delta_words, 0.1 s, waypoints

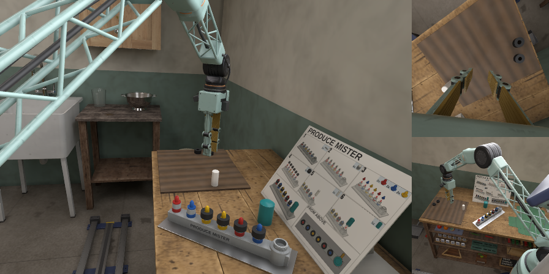R 45 411 1045, 0 100 -2, 45 2 89, 50. Base. Camera 1374, 2 33 94, 100 -6 0

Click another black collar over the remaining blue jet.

R right 4 down 18 away 79 tipaway 2 B500500500
